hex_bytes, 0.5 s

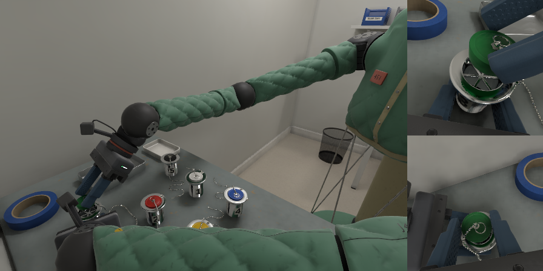R -265 341 365, -56 67 -49, -66 0 75, 38. L -268 423 363, -45 51 74, 85 0 52, 41. Camera 442, 0 46 89, 100 0 0

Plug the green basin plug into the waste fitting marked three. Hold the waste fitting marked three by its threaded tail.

7E07EF83C8028007FFFFF7FC7FE7F28028007FFB78
